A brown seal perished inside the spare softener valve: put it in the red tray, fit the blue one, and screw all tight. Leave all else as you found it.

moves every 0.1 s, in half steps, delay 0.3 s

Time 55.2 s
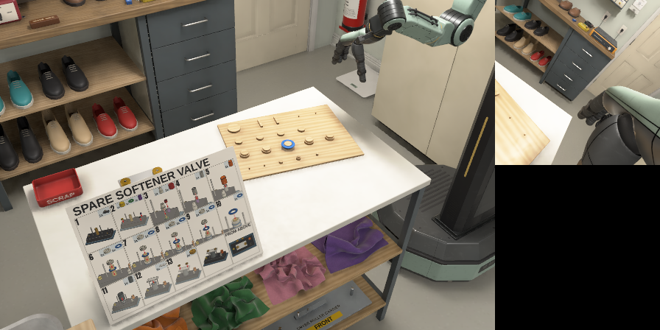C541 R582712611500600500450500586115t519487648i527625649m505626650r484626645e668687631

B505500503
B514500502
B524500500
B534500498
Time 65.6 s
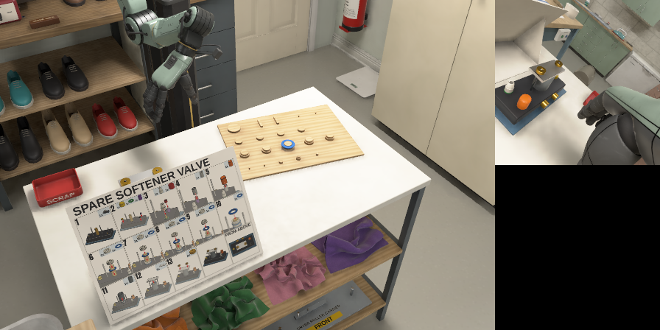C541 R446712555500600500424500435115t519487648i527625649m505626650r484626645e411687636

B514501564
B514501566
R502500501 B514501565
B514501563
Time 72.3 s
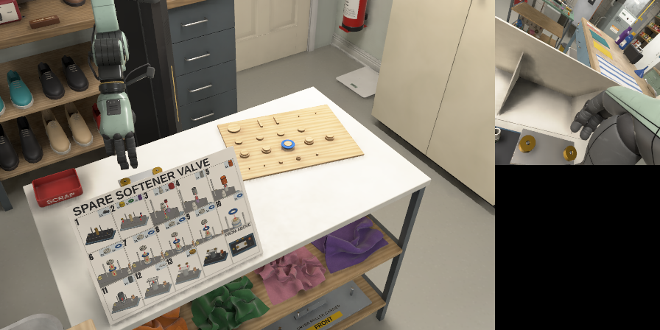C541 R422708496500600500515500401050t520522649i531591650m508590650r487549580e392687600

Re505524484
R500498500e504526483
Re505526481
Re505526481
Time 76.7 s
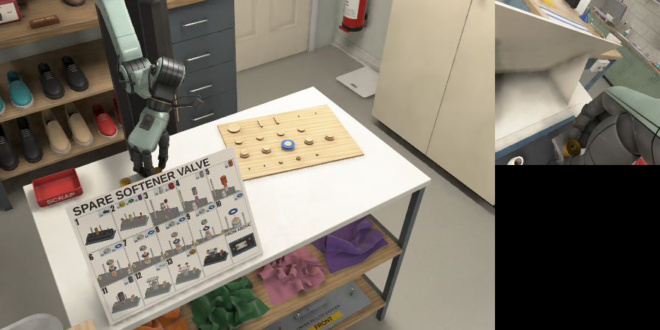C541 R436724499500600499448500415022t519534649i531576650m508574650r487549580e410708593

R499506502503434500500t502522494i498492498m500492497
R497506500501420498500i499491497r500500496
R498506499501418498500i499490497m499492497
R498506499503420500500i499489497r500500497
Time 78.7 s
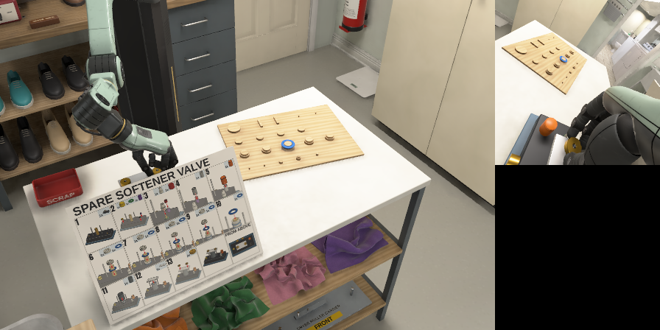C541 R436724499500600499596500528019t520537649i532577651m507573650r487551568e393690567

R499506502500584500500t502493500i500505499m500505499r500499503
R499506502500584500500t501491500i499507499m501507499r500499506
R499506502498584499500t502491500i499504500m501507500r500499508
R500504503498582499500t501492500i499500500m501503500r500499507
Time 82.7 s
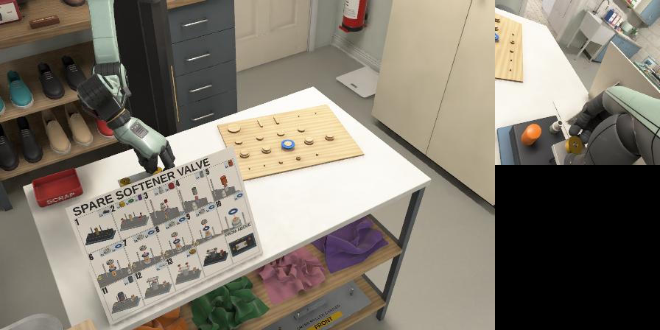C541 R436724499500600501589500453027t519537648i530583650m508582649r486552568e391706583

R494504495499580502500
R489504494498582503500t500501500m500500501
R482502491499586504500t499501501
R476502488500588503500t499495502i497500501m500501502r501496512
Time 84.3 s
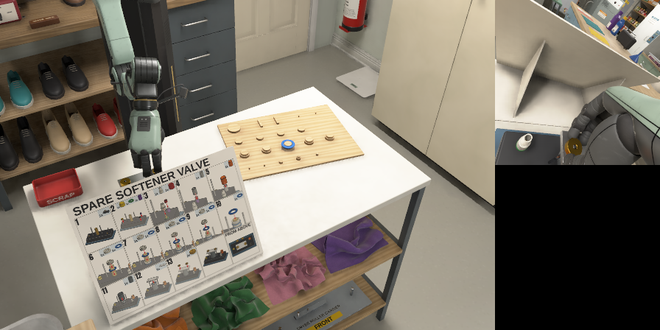C541 R436724499500600500506500400020t520537648i531575649m508577647r487548576e401712596

R497504500501418498500i498489497r500501497
R497504500501418498500t502515496i498488497r500501497
R497504500503418500500
R497504498502416501500i498487496m500497499r500501497
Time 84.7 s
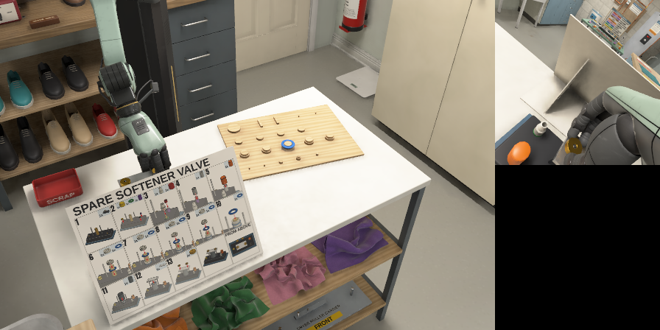C541 R436724499500600500564500423019t519538648i531576650m508576648r487549573e394711591

R497504498500416500500
R497504500501418498500
R497504500503426500500t502511497i499490497m500498499r500501499
R497504500503452500500t501504499i500497499m500499499r500500501
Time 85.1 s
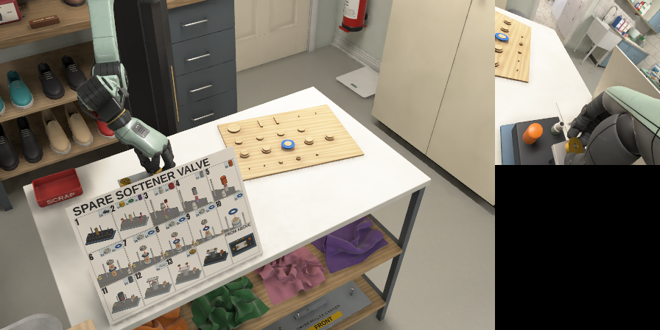C541 R436724499499600500597500476019t519538648i531576650m508576648r487550569e391702579

R497504500502478501500t501500500i500501500m500499500
R497504500500492500500t500499500m500501500
Rt500498500i499500500
Ri500501500m500501500
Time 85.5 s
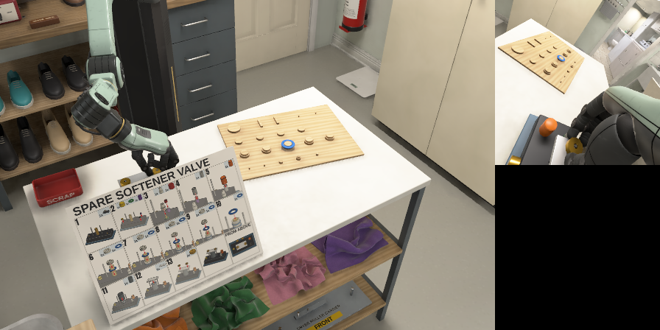C541 R436724499500600500597500526019t519538648i531576650m508576648r487551568e393690567

Rt500496500i500503500m500503500
Rt500492501i500506500m500506501r500499503
R499502502t500490501i499506499m500508501r500499506
Rt501489501i500503499m500504501r500498507
R500500500t501491501i500500499m500501501r500499507
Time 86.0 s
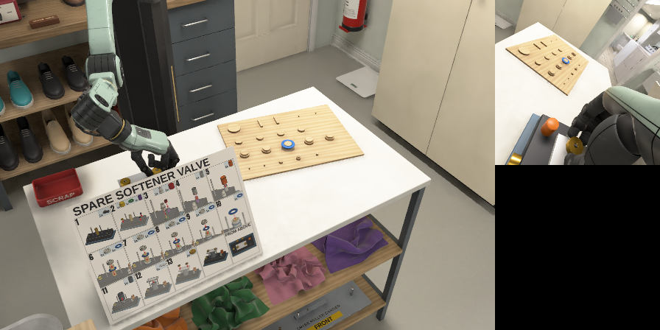C541 R436724499500600500596500529023t519537647i531579651m508579648r487550569e393689566

R503498500t501493501m500498501r500499505
R504496501500520500500i500499500m500498500
R502498501500550500500t500499501m500498500r500500502
R500500503500570500500t500504500
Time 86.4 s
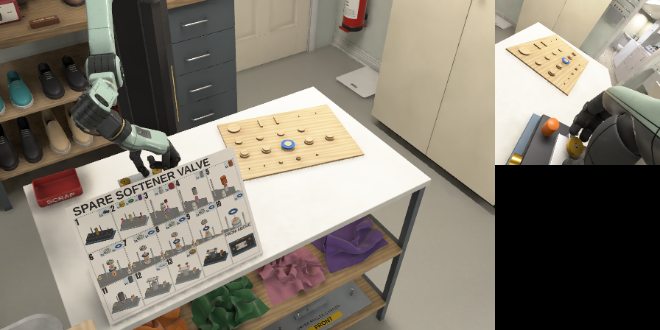C541 R436724499500600500596500529037t520528648i531584650m508585649r487548576e393689566

R500500503500578500500
R500500503500582500500t500505499
R502500501500582500500
R502500501497580500500
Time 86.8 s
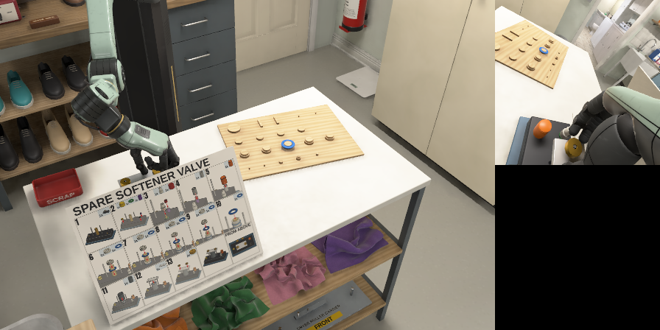C541 R436724499500600501600500496039t520525649i531583650m508583650r487548579e392697574

R500500500499580502500
R500500500499582502500
R502500501499580502500
R502502501499580502500
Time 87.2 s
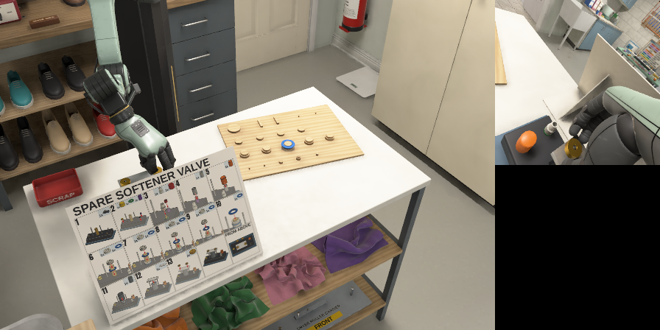C541 R436724499500600501579500438034t520530648i531583650m508583650r487548580e392708587

R503502500500580503500
R503500500500580503500
R501500498500580503500
R500502500500578503500i500499500m500498500
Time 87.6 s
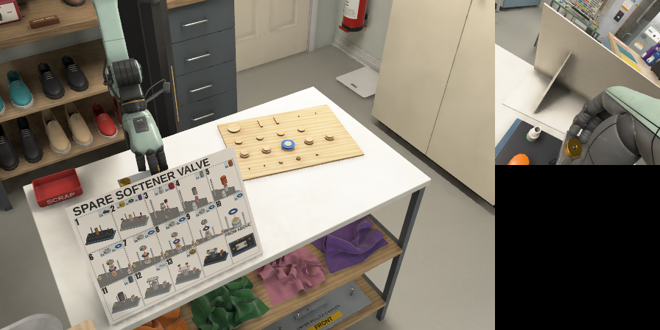C541 R436724499501600500527500404034t520530648i531583650m508583650r487548580e398713595

R503500500500572503500t499504500i500496500m500495500
R503500500500562503500t499508500i500492500m500491500
R500498500500538503500t500510500i500490500m500495500
R500498500500508503500t500503500i500496500m500495500
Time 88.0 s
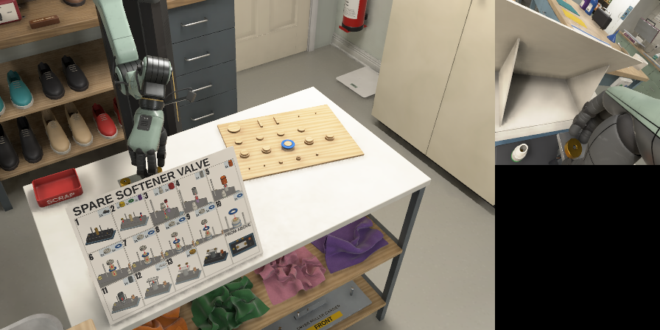C541 R436724499501600500466501406034t520530648i531583650m508582650r487548580e406710595

R500500500502466501500t500498500m500500499
R499500502502430501500t501506498i499498499m500496498r500500499
R499500502500416500500t501514496i499494498m500493497r500500496
R500500500500416500500t502520494i498491497m500491497
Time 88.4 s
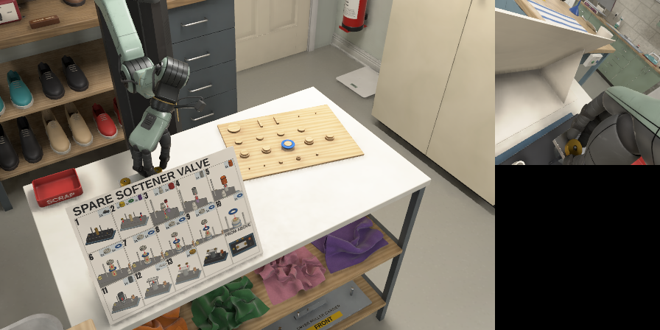C541 R437724499501600500441500419021t519535649i531575650m508576650r487548580e411707592

R500500500500418500500t501518495r500500496
R500500500500418497500r500500497
R500500500500418497500r500500497
R500500500501418498500r500500497
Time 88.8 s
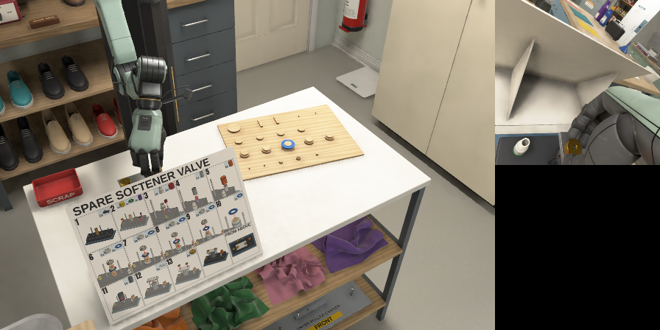C541 R436724499499600500495500400019t520537648i531575650m508574649r487548577e403712596

R500500500501418498500r500501497
R500500500501418498500
R500500500501418498500t500517495r500501497
R500500500501416498500
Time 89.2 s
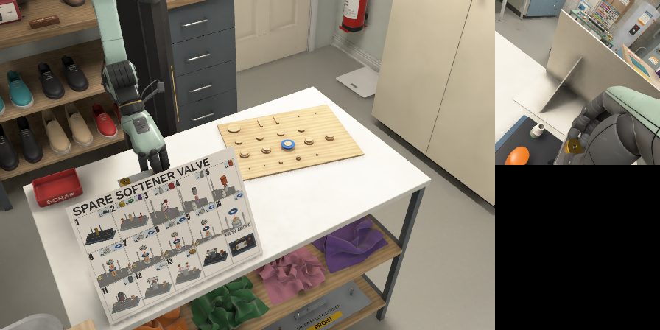C541 R436724499499600500555500417019t520537648i530575649m508574649r487548573e395711592

R500500500501416498500
R500500500501420498500r500501498
R500500500503422500500t500516495i499492498
R500500500502440501500t500508498i500496499m500496499r500501500
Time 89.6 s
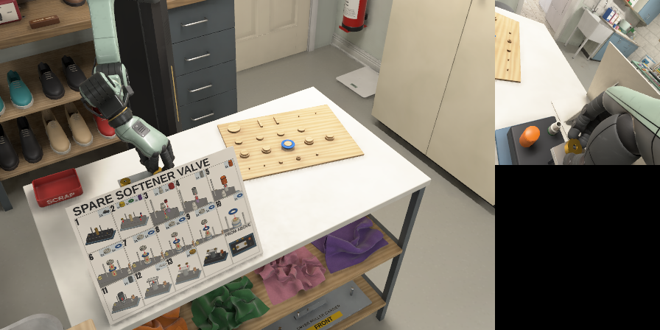C541 R436724499499600499594500467019t520537648i530575649m508574649r487549570e392704581

R500500500500470500500t501500500i500501500m500499500r500499501
R499500502500510500500t500499500m500501500
R499500502500550500500
R499502502500574500500t500499500i500501500m500501500
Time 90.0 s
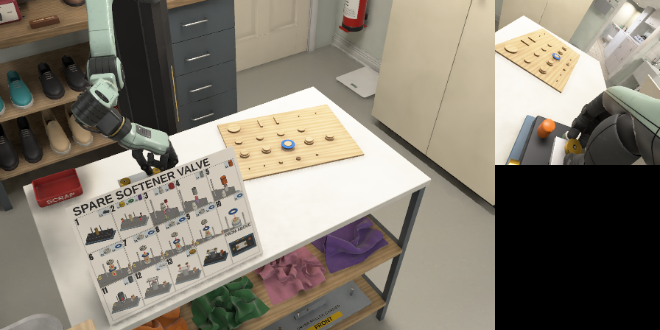C541 R436724499500600500597500522019t520537648i531575650m508574649r487550568e393691568

R499500502500582500500i500502500m500501500
R500500500500584500500t501495500i500505500m500505500r500500501
R500500500499586502500t500495500i500505500m500507499r500499506
R499500502499584502500m500506500r500499507
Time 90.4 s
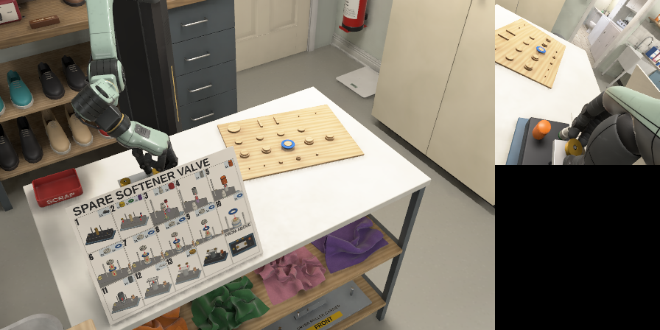C541 R436724499500600501600500493023t519535648i531577650m508577650r487549569e392698574

R502498501497582500500m500502500r500499507
R502498501497582500500r500500505
R503498500499580502500r500500504
R501500498499582502500
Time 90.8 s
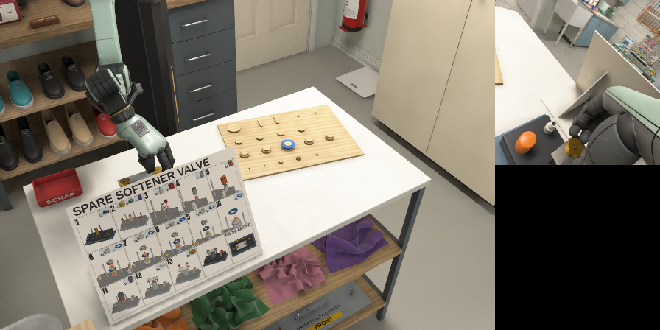C541 R436724499500600501576501435033t520530648i531582650m508583649r487548574e393709587

R500500500499582502500
R500500500498582503500
R501498498498582503500
R503498500499582502500
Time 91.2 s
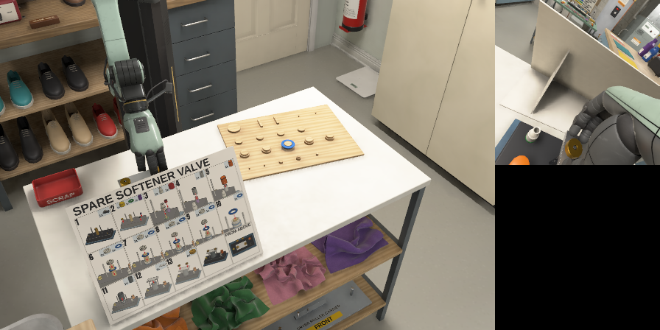C541 R437724499501600501523501403034t520530648i531582650m508583650r487548579e398712595

R503498500500582503500t500501500i500499500m500498500
R501498498500576503500t500505500i500496500m500495500
R501498498499562502500t500508500i500492500m500492500
R500498500499538502500t500510500i500490500m500495500
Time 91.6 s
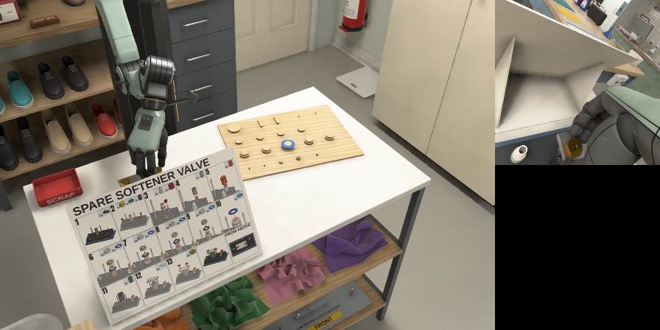C541 R437724499501600500461501408034t520530648i531582650m508583650r487548580e407710594

R500498500500510503500t500503500i500496500m500495500
R500498500502466501500t500499500i500501500m500499500
R500500500500428500500t501507498i499498499m500496499r500500498
R497498500498416499500t501514496i499494498m499493497r500500496
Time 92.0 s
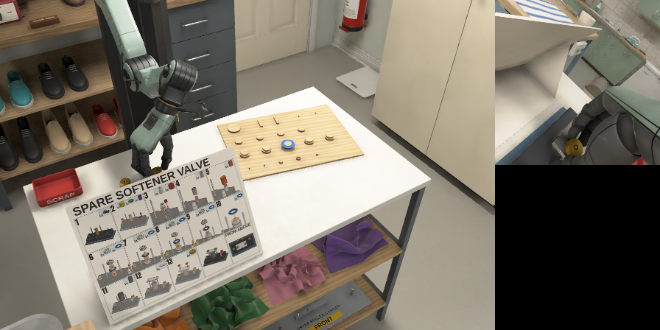C541 R437724499501600500425500434022t520536649i531576650m508577650r487548580e415703589

R497498500500416500500t501518494i499491497m499491496
R498500499500418500500r500500496
R497498500500420497500t500518495i499490498m500491497r500500497
R497498500500420497500r500500497
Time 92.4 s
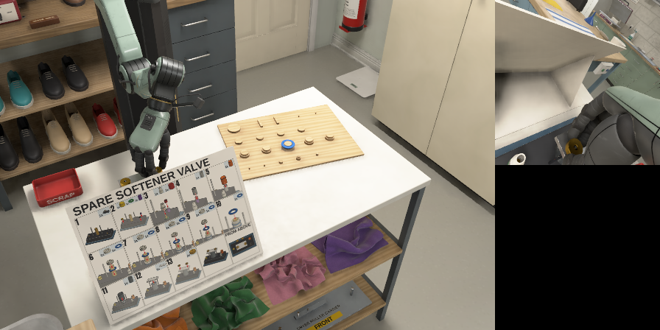C541 R437724499500600500459500409020t521536648i531576650m508575650r487548578e408709594

R498498499500420497500r500501497
R498498499501420498500i498491497r500501497
R498500499501420498500
R498500499501420498500r500501497
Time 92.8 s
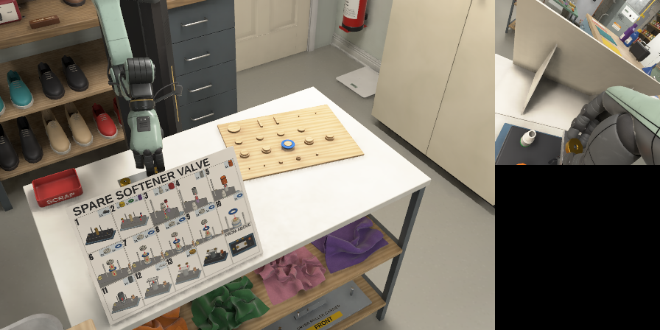C541 R437724499499600500521500402018t521537648i531575650m508575650r487548573e399713595

R498500499501418498500
R498500499502416497500
R498500499502414497500r500501498
R498500499501416498500
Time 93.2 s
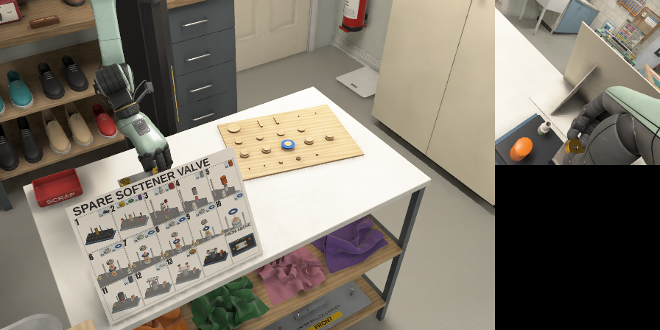C541 R437724499499600500574501432018t520537648i531574650m508574650r487549570e393709588

R498500499503418500500
R498498499503428500500t500512497i499494498m500495498
R498498499501456498500t500503500i500499500m500499500r500500501
R500500500500492500500t500499500i500501500m500501500
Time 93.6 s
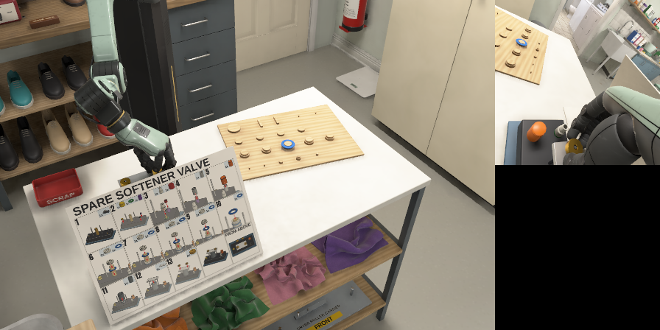C541 R436724499500600499600500491018t520537648i531575650m508574650r487551567e391699576

R500500500502536501500
R499500502502566501500t500499500m500501500
R499500502500578500500t500499500i500501500
R502500501500582500500t500496500i500504500m500503500
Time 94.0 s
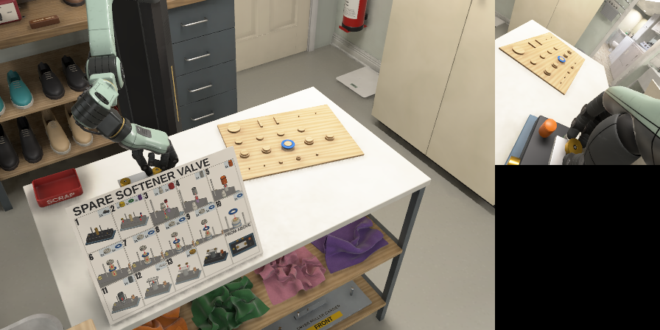C541 R436724499500600500597500524021t520536649i531576650m508576650r487551568e393691568

R502500501500584500500t500493499i499507499m500507499r500498504
R499500502499582502500t500495500i499506500m500506500r500498507
R500502503499580502500i500503500m500503500r500497508
R502502501499580502500r500499507
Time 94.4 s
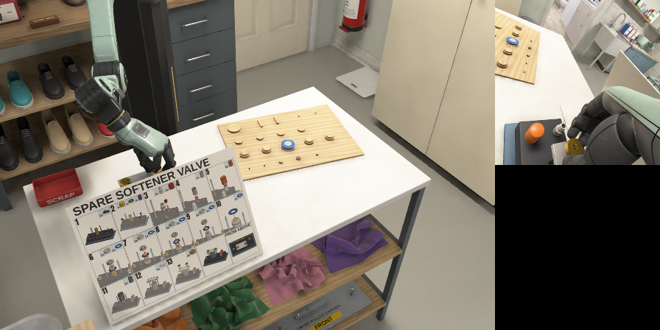C541 R436724499500600501595500468024t520534649i531578650m508577650r487551568e391703580

R502500501499580502500t500501500i500499500r500500505
R502500501499580502500
R503500500499580502500
R503500500500580503500
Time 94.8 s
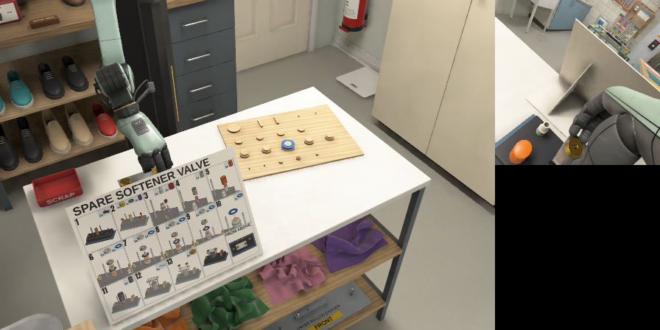C541 R436724499500600501557500418035t520529649i531583650m508583650r487548577e394711592

R503500500500582503500
R503502500500582503500
R503502500500582503500m500499500
R502500501502578504500t500504500i500496500m500495500
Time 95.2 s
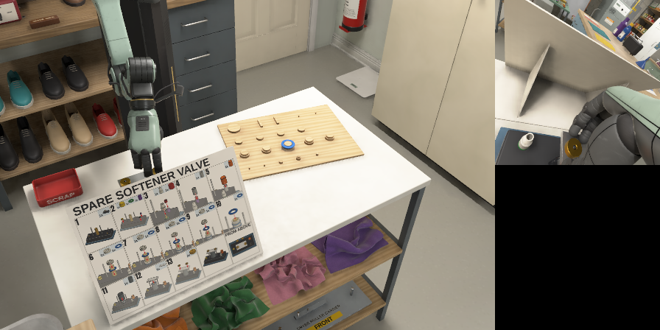C541 R436724499501600500498500400034t520530649i531582650m508583650r487548579e402712596

R500498500502568504500t500508500i500493500m500492500
R501498498502548501500t499510500i500490500m500494500
R503500500502524501500t499504500i500495500m500494500
R500500500502508501500t500501500m500498500
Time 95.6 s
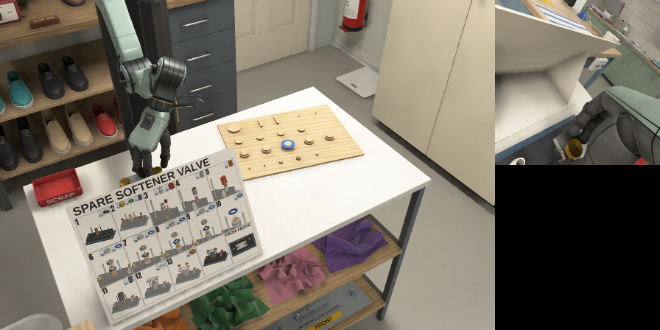C541 R437724499501600500440500420032t520530649i531582650m508581650r487548579e411706592

Rt502508498i499497499m500495498r500500499
Rt502516495i499494497m500492496r500500496
Rt503520493i499492497m499490495
Rt502519494r500500496
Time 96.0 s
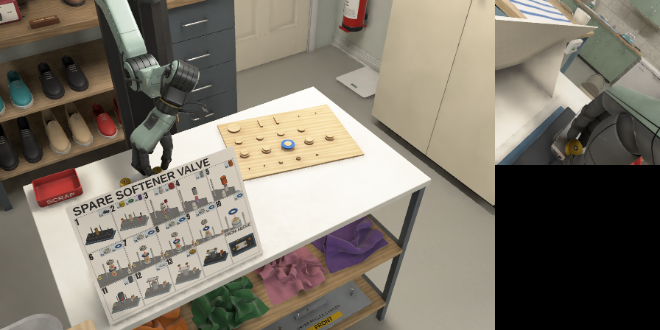C541 R437724499500600500423500436021t519535649i531575650m508576651r487548579e415702588

R500498500500474500500t502519494i499491498m499490496r500500497
R499498502500438500500r500500497
R497498500500420500500r500500497
R497500500500416500500r500501497
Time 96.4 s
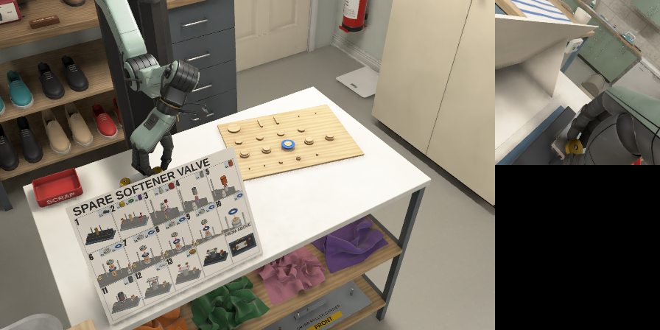C541 R437724499500600500423500436018t519537648i531575649m508574650r487549575e415702588

R497500500498416499500
R497500500500418497500r500501497
R497500500501420498500
R498500499501422498500
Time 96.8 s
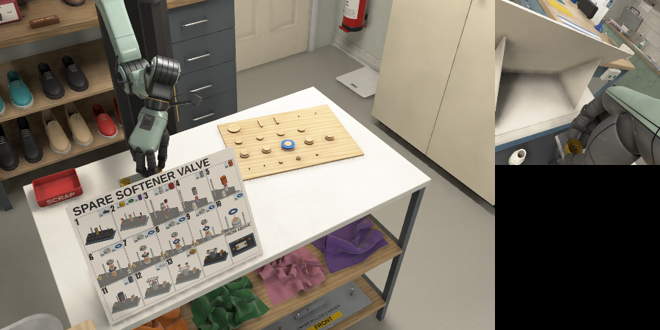C541 R437724499499600501468500405018t520537648i531574650m507574650r487549572e407710594

R498500499500422497500i498490497r500501498
R498500499500420497500
R498500499501418498500
R498500499501418498500
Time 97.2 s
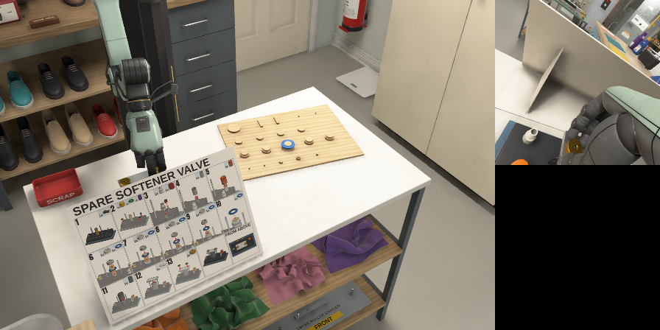C541 R437724499499600500529501404018t520537648i531574650m507574650r487550569e398712595

R498500499501418498500
R498500499503414500500
R498500499503414500500
R498500499503418500500
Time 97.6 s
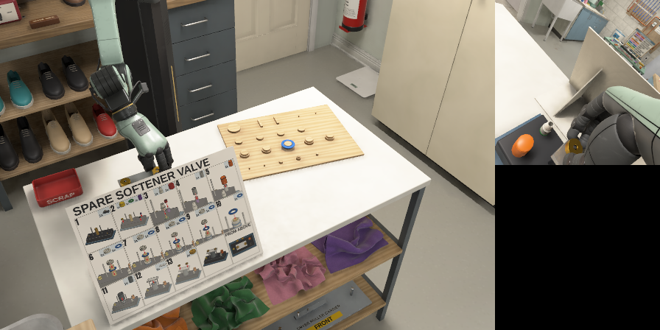C541 R436724499499600499580500440018t520537648i531574650m507574650r487551567e392708587

R498500499503422500500t500516495i498492497m500493497r500501500
R500500500503444500500t500507498i499496499m500497499
R500500500503476500500t500499500i501500500m499500500r500499500
R499500502500518500500i500501500m500501500r500499500
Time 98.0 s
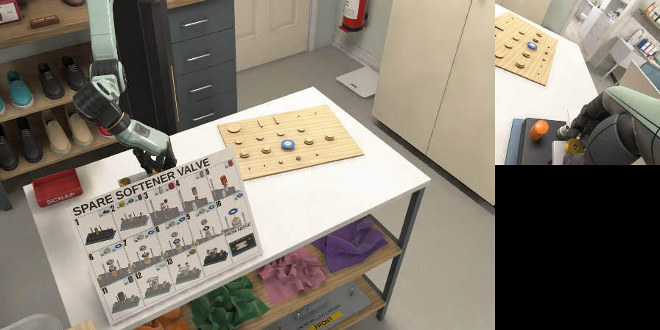C541 R436724499500600499600500500018t520537648i531574650m507574650r487551567e392697573

R499500502500556500500t500499500i500501500m500501500
R499500502500576500500i499501500m501501500
R499500502500582500500t500498500i500502500m500502500
R500502503500582500500t500494500i500507500m500507500r500499502
